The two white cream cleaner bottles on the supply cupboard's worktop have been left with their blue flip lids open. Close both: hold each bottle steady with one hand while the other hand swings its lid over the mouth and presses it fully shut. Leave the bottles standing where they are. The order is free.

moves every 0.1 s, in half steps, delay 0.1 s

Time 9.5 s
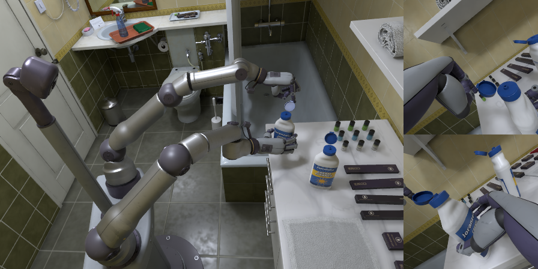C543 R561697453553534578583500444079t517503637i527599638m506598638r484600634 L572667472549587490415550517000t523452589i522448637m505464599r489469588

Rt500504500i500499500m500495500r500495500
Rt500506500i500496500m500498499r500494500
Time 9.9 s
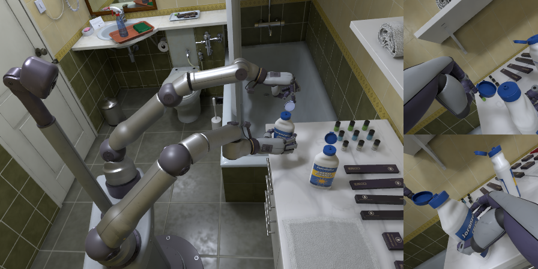C543 R561697453553534578583500444075t517506637i527597638m505596638r484593634 L572667472549587490415550517000t523452589i522448637m505464599r489469588

Rt502536495i498479498m500489498
Rt502537494i498476498m500486498r500498500
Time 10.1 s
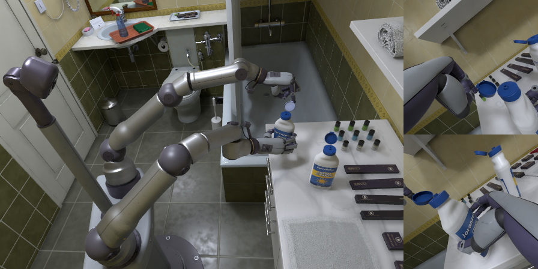C543 R561697453553534578583500444072t517508637i527597638m505596637r485592634 L572667472549587490415550517000t523452589i522448637m505464599r489469588

Rr500497500
hold
Ri498475498r500495499
L498500496
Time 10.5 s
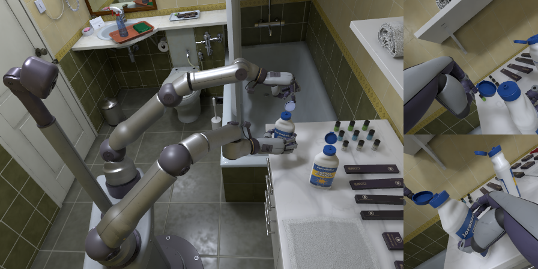C543 R561697453553534578583500444072t516508637i527597638m506596638r485590634 L572667472549587490415550517000t523452589i522448637m506464599r489469588

L492496488
L486490480
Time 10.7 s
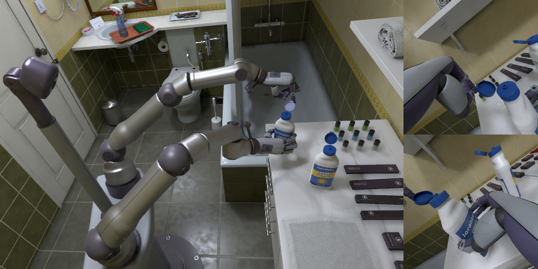C543 R561697453553534578583500444072t517508637i527596638m505596638r485588633 L572667471549587490415550517000t523452589i522448637m506464599r489469588

L484482477502500504500
L484478472503502510500
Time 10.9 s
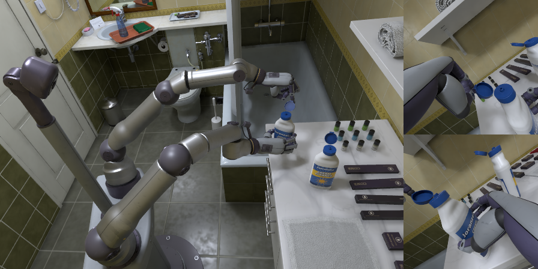C543 R561697452553534578583500444072t516508637i527596638m505596638r485588633 L570665469548587491414549517000t523452589i522448637m506464599r489469588

Rm500486498r500500501 L480478465503500514500
L476482461504500516500
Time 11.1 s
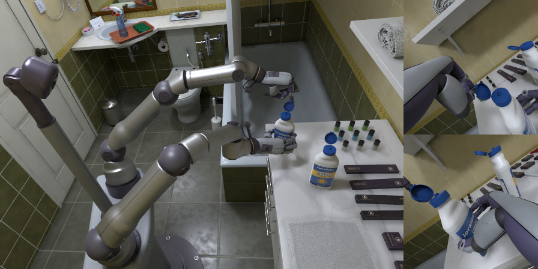C543 R561697453553534578583500444071t516508637i527596638m506596638r485588633 L568663465543590491412544518000t523452589i522448637m506464599r489469588

L475492459504500516500
L477504462503500514500
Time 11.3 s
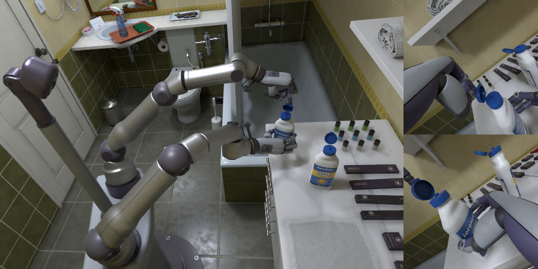C543 R561697453553534578583500444071t516508637i527597638m506596638r485588634 L565662460538592492410539518000t523452589i522448637m506464599r489469588

L482510469504500512500
L488516479504500512500
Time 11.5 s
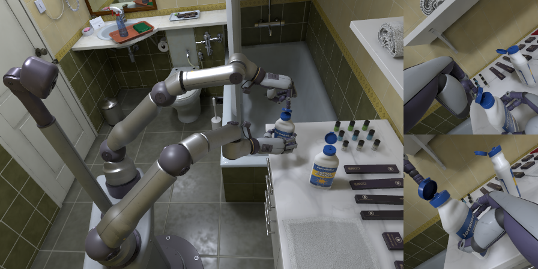C543 R561697453553534578583500444071t516508637i527597638m505596638r485588634 L562663457534594493408534518000t523452589i522448637m505464599r489469588

L494522487502500508500
L498524496
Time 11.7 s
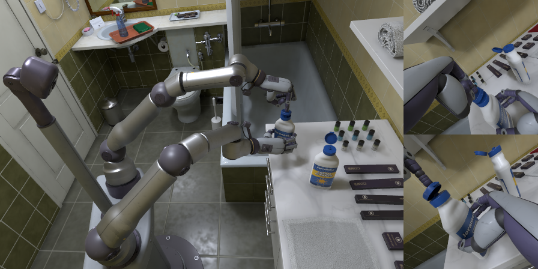C543 R561697453553534578583500444071t516508637i527597638m505596638r485588634 L562665455530595494407531519000t523452589i522448637m505464599r489469588

L500524500
L500528500
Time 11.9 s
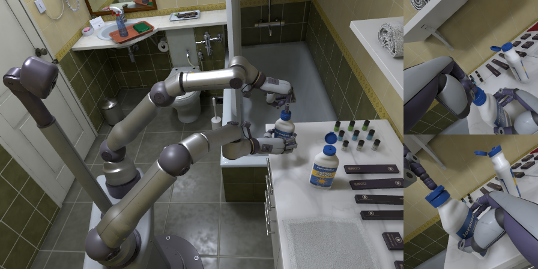C543 R561697453553534578583500444071t517508637i527597638m505596638r485588634 L561666455531595494407532518000t523452589i522448637m505464599r489469588

L500532500
L501534502
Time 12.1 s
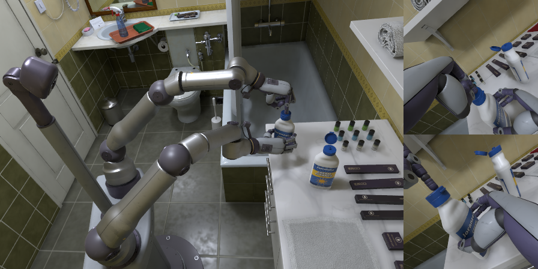C543 R561697453553534578583500444071t517508637i527596638m505596638r485588634 L561667455532594494407533518000t523452589i522448637m506464599r489469588

Rt503537494r500501500
hold
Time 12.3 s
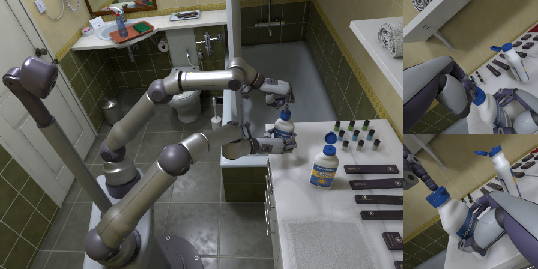C543 R560697453553534578583500444071t517508637i527596638m505596638r485588634 L561667456533594493408533518000t523452589i523447637m505464599r489469588

hold
Rr500499500 L504516498i500502499
Rt501528497i499481499m500490499 L502498499
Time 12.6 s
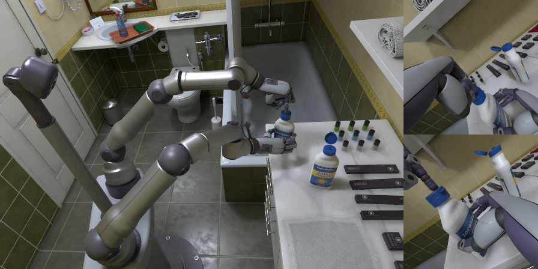C543 R560697453553534578583500444071t517508637i527596638m506595638r485589634 L561667456532594493407533518000t523452589i523447637m505464599r489469588

Rt500510500i500494500m500497500 L500488500
Rt500499500i500501500m500501500r500501500 L496476502
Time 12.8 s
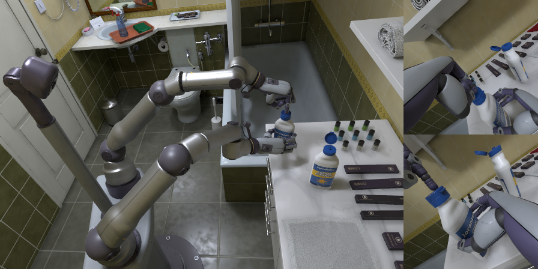C543 R561697453553534578583500444072t517508637i527596638m506596638r485588634 L561666455530595494407531519000t523452589i522449637m505464599r489469588

Rt500499500i500502500m500501500r500502500 L492468502i500501500
R499500498t500499500i500502500m500502500r500503500 L487462502499500498500
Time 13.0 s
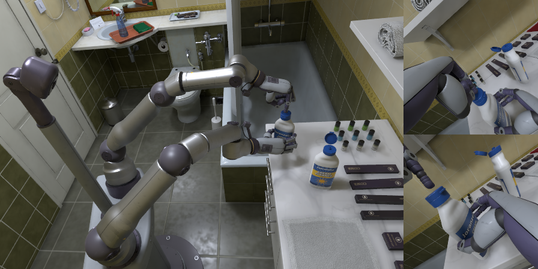C543 R561697453553534578583500444075t517506637i527598638m505597638r485588634 L561663456530595494407531519000t523452589i522449636m505464599r489469588

R493500490t500499500i500502500m500503500r500504500 L482460504499500494500i500499500
R484498477t500494500i500505500m500506500r499508500 L476462505497500490500
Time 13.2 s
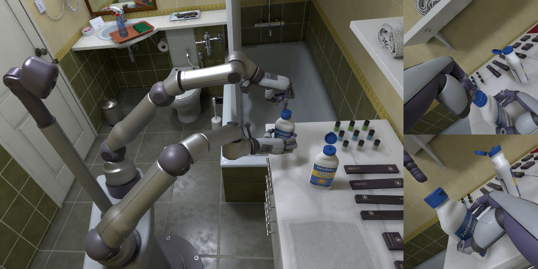C543 R560697452553534578583500444076t517505637i527599638m505597638r485590634 L559659456531595494407532519000t523452589i522450636m505464599r489469588

R474498461t500490500i501510500m500510500r499516500 L470464508498500487500
R467498452t500486499i501511500m500514500r498520500 L468466507497500486500
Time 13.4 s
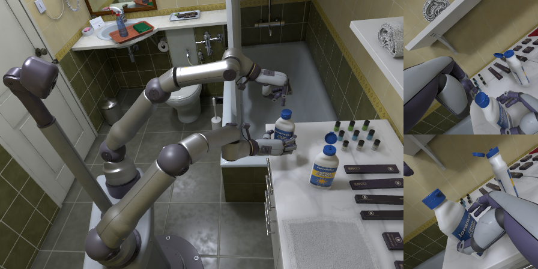C543 R558697449553534578583500444083t517502637i527602638m505601638r484596634 L556655456535593493409536518000t523452589i522449637m506464599r489469588

R461494443t500488498m500513500r499513500 L465470506496500487500
R459492440i500504500m500508500r499509500 L463472507496500488500
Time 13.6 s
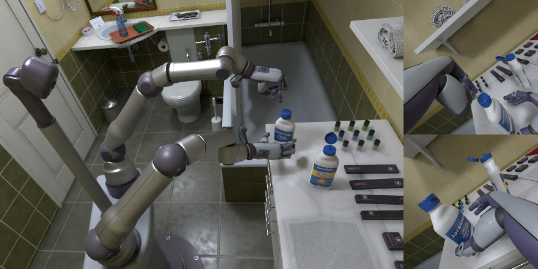C543 R554697443553534578583500444101t517493637i528610638m506611638r483609634 L553651457541591492411541518000t523452589i522448637m505464599r489469588

R457490436i500504499r500505500 L466476508498500487500
R456488439t500499500 L468480507499500489500
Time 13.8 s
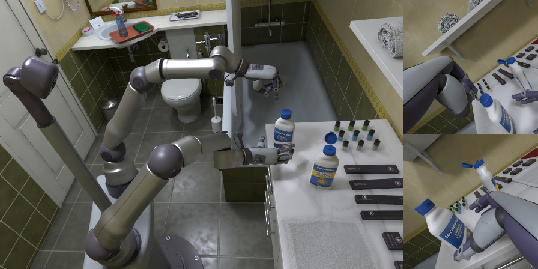C543 R550696436553534578583500444106t517488635i528612638m505615638r483614634 L549648458545589491413546517000t523452589i522448637m505464599r489469588

R465488452 L473486504499500494500
R480490468 L481490503498500496500
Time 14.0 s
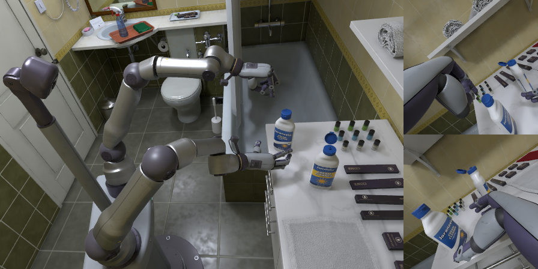C543 R545694430553534578583500444106t517488635i528614637m506616638r482616634 L546646459548587491414549517000t523452589i522448637m506464599r489469588

R491496482 L490496503
hold
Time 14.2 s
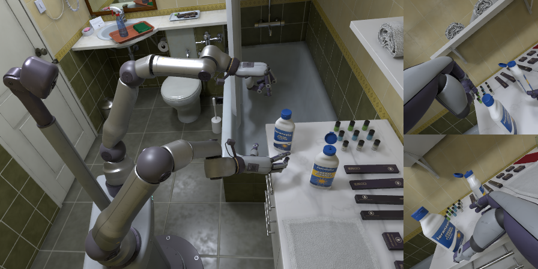C543 R543694427553534578582500443106t517488635i528615637m506616638r482616634 L544645459549587490415550517000t523452589i522448637m505464599r489469588

R500500500
hold
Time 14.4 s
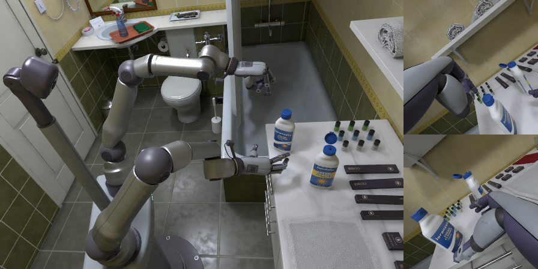C543 R543694427553534578582500443106t517488635i528615637m505616638r482616634 L544645459549587490415550517000t523452589i522448637m505464599r489469588

Li500499500
Lt505494503i502482505m500498504r500500502
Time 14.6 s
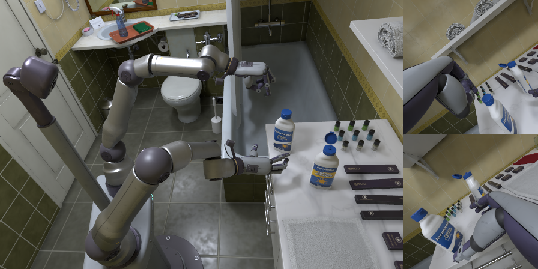C543 R543694427553534578582500443106t517488635i528615637m506616638r482616634 L544645459549587490415550517000t523452589i522448637m505464599r489469588

Lt521478508i505446503m500473532r500492519
Lt532462507i508416486m500415541r496445546
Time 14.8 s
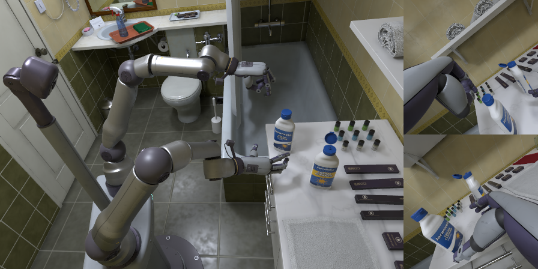C543 R543694427553534578583500443106t517488635i528615637m506616638r482616634 L544645459549587490415550517000t526449591i523437640m505462602r489469590

Lt532454497i509418466m500385514r492400534
Lt519455483m500400480r490391500
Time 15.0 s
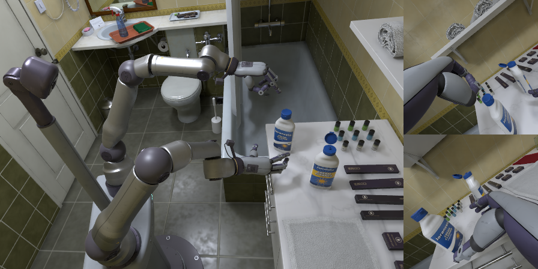C543 R543694427553534578583500443106t517488635i528615637m505616638r482616634 L544645459549587490415550517014t550424600i529378635m505409641r487439627

Lt504469483
Lt497484487i501495495
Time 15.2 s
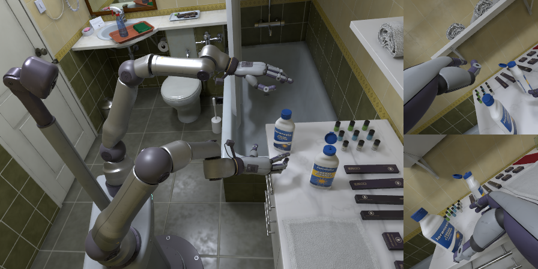C543 R543694427553534578583500443106t517488635i528615637m505616638r482616634 L544645459549587490415550517035t566395588i533346611m506341622r480361625

Lt496495496i500498497m500493493r499489490
Lt498500501i500498497r499491491
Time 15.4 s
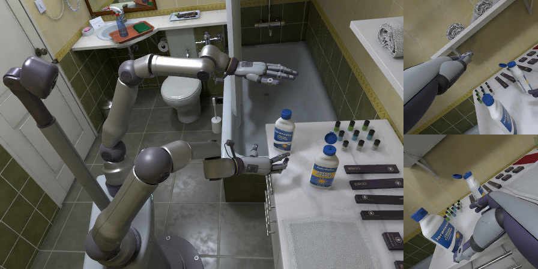C543 R543694427553534578583500443106t517488635i528615637m506616638r482616634 L544645459549587490415550517031t562386581i533344609m506333614r479347614

R505500491500498500500 L506498495492500502500t499500501
R511500481 L512498488483500506500i500499498
